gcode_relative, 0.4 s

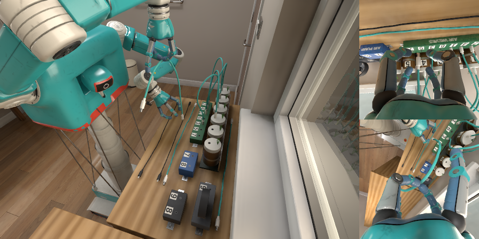R 402 -10 436, -3 2 -100, 96 -27 -3, 0, tips 0 -6 112, 77 0 122, 0 8 111, -75 0 122. L 389 101 123, 63 1 -78, -50 77 -39, 44, tips 0 28 124, 29 0 123, 0 -30 124, -30 0 123. Base. Camera 628 -539 672, -24 72 -66, 96 29 -4

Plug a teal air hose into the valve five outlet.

T1 G91 G1 X0.0 Y0.0 Z0.0 A0.0 B0.0 C0.0 S0.0
T2 G91 G1 X31.4 Y-2.3 Z-6.7 A0.0 B0.0 C0.0 S40.0
T2 M100 (thumb) 0.0 0.3 0.0
T2 M100 (index) 0.2 0.0 0.0
T2 M100 (middle) 0.0 0.8 0.0
T2 M100 (ring) 0.4 0.0 0.0
